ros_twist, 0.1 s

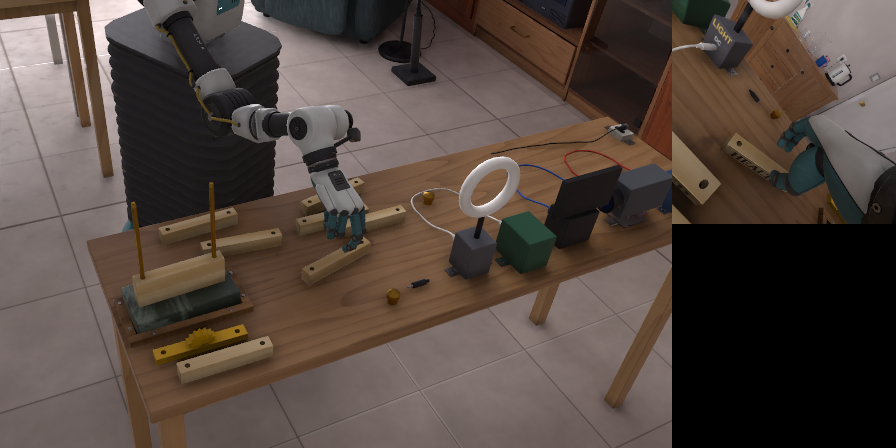R 704 -394 68, 7 -20 -98, 96 -26 12, 36, tips 15 21 125, 24 72 126, 6 72 125, -10 40 66, -22 39 60. Base. Camera 1217 -1316 968, -38 67 -63, 83 55 8

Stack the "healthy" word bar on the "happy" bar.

twist: {linear: {x: -0.001, y: 0.005, z: -0.111}, angular: {x: 0.00, y: 0.00, z: 0.00}}
gripper: {position: 0.036}
thumb: {thumb_x: 0.000, thumb_y: 0.000, thumb_z: 0.000}
index: {index_x: 0.000, index_y: 0.000, index_z: 0.000}
middle: {middle_x: 0.000, middle_y: 0.000, middle_z: 0.000}
ring: {ring_x: 0.000, ring_y: 0.000, ring_z: 0.000}
little: {little_x: 0.000, little_y: 0.000, little_z: 0.000}
cmd_vel: {linear: {x: 0.000, y: 0.000}, angular: {z: 0.00}}
